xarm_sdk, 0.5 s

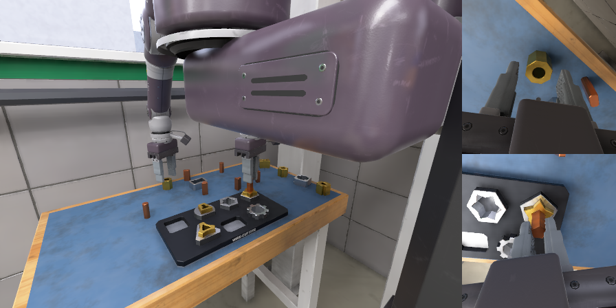R 305 -57 884, 1 0 -100, 30 -95 0, 17. L 549 119 850, 0 0 -100, 49 -87 0, 49. Base. Camera -139 320 1134, 78 -55 -29, -57 -82 -1
right.set_servo_cartesian([305.4, -57.4, 883.5, 180.0, -0.3, 17.4])
right.set_gripper_position(154)
left.set_servo_cartesian([549.1, 118.8, 850.3, -180.0, 0.0, 29.3])
left.set_gripper_position(448)
base.move(0.0, 0.0, 0.0)

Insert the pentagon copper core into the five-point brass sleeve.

right.set_servo_cartesian([305.9, -57.9, 870.9, 180.0, -0.4, 17.4])
right.set_gripper_position(0)
left.set_servo_cartesian([548.5, 119.2, 845.3, -180.0, -0.2, 29.3])
base.move(0.1, 0.1, 0.0)
